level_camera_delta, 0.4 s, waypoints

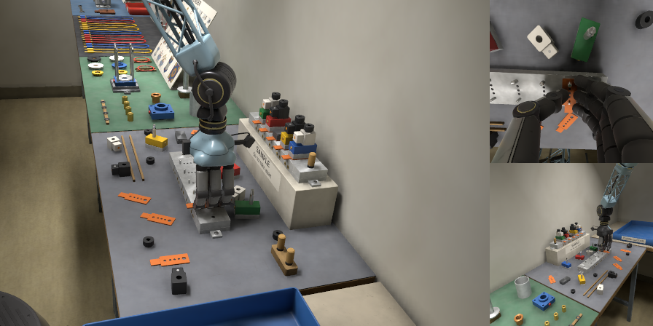R -31 627 986, 1 100 0, 32 0 -95, 7, tips 0 -17 176, 30 14 178, 0 14 178, -30 13 178. Camera 681, 4 47 88, 100 -9 0

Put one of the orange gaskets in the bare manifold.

R499501500500500500511t500495500i500506500m500506500r500506500
